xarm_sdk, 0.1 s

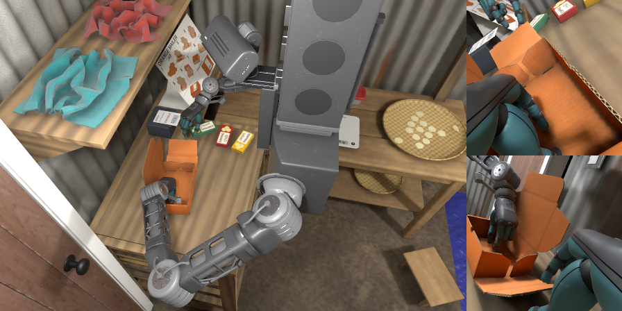R 443 -251 98, 6 48 -88, 57 71 42, 22, tips 15 21 124, 15 72 125, 6 44 74, -10 40 66. L 451 23 27, 0 0 -100, -11 99 0, 15, tips 18 -24 124, 16 -66 124, 6 -43 72, -10 -41 64. Base. Camera 65 652 1216, 12 -59 -80, -98 -19 -2
right.set_servo_cartesian([443.1, -251.0, 98.5, 154.2, -13.2, 147.7])
right.set_gripper_position(191)
right.move_thumb(15.2, 21.3, 124.5)
right.move_index(15.4, 72.2, 125.0)
right.move_middle(6.4, 43.5, 74.2)
right.move_ring(-10.1, 40.1, 66.0)
left.set_servo_cartesian([451.2, 23.3, 26.7, -180.0, -0.1, -173.5])
left.set_gripper_position(136)
left.move_thumb(18.0, -24.3, 123.7)
left.move_index(16.1, -65.9, 124.1)
left.move_middle(6.3, -43.5, 72.2)
left.move_ring(-10.1, -40.6, 64.1)
base.move(0.0, 0.0, 0.0)

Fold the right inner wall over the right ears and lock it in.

right.set_servo_cartesian([450.3, -262.8, 94.6, 154.3, -8.6, 155.6])
right.set_gripper_position(198)
right.move_thumb(15.2, 21.2, 124.4)
right.move_index(15.3, 72.7, 125.0)
right.move_middle(6.5, 43.5, 74.5)
right.move_ring(-10.1, 40.2, 66.2)
left.set_servo_cartesian([447.8, 25.0, 13.2, -179.9, -0.2, -173.6])
left.set_gripper_position(87)
left.move_thumb(15.4, -28.7, 123.2)
left.move_index(15.5, -64.9, 124.3)
left.move_middle(6.3, -43.5, 69.3)
left.move_ring(-10.1, -40.6, 61.1)
